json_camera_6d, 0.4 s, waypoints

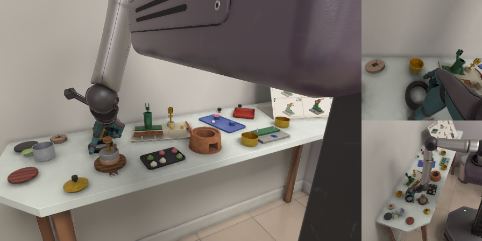R -268 73 742, -36 85 38, 15 -35 92, 72, tips 15 -12 123, 15 106 124, 6 44 74, -10 40 66, -21 39 60. Base. Camera 352, 0 -93 -36
{"arm": {"position": [-0.268, 0.073, 0.742], "rotation": [-0.921, -0.390, 0.004, 0.154, -0.353, 0.923], "gripper": 0.072, "thumb": [0.015, -0.012, 0.123], "index": [0.015, 0.106, 0.124], "middle": [0.006, 0.044, 0.074], "ring": [-0.010, 0.040, 0.066], "little": [-0.021, 0.039, 0.060]}, "base": [0.000, 0.000, 0.000]}

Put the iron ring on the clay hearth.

{"arm": {"position": [-0.268, 0.086, 0.746], "rotation": [-0.921, -0.391, 0.004, 0.154, -0.353, 0.923], "gripper": 0.072, "thumb": [0.015, -0.012, 0.123], "index": [0.015, 0.106, 0.124], "middle": [0.006, 0.043, 0.075], "ring": [-0.010, 0.040, 0.066], "little": [-0.021, 0.038, 0.060]}, "base": [0.000, 0.000, 0.000]}
